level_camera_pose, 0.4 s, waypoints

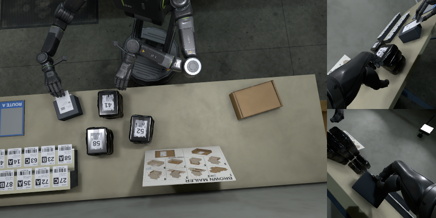R -568 1259 281, 29 50 -82, 36 -85 -39, 0, tips 15 40 124, 21 55 126, 4 53 125, -13 49 122, -28 51 109. L -232 1220 337, -11 93 -36, 46 37 81, 50, tips 15 -14 125, 21 -79 126, 4 -79 125, -12 -79 122, -28 -81 110. Base. Camera 1339, 0 99 15, 100 0 0
R358815320529550418536415461000t500500500i500500500m500500500r500500500l500500500 L442805334489593464546537581050t500500500i500500500m500500500r500500500l500500500 B500500500

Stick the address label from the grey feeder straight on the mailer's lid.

Rt501509497i499492497m500498499r500499500l500499500 Li500499500m500499500
